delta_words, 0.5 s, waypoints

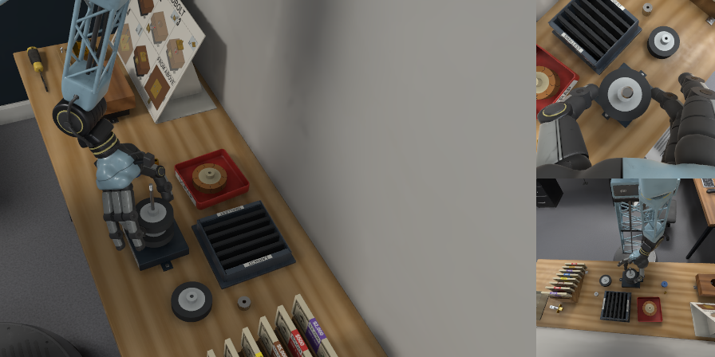R -165 1028 819, 50 84 -21, -41 1 -91, 88, tips 0 -58 176, 30 95 177, 0 53 178, -30 96 176. Camera 1944, 7 74 67, 100 -9 0

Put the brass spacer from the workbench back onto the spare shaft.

R up 18 tipaway 0 open 9t500493500i500517491m500505500r500515492
